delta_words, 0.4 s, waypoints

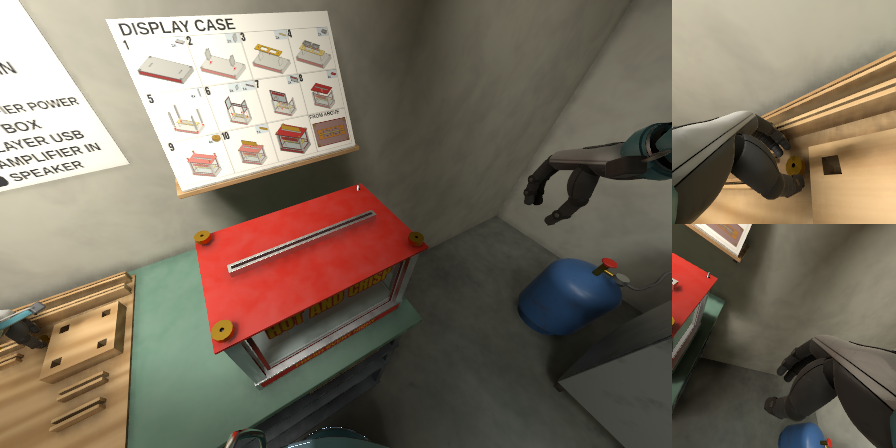R 361 274 319, 0 100 0, 0 0 100, 36, tips 15 21 124, 21 72 125, 4 72 126. L -728 604 220, 0 100 0, 86 0 -52, 41, tips 15 -19 124, 22 -75 125, 4 -75 125. Base. Head 0 45. Camera 645, 0 70 71, 100 0 0

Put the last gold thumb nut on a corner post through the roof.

R right 0 tipaway 0t500500500i500499500m500499500 L down 18 tipaway 0 close 1t500499500i500501500m500502500 B500501500 E501500
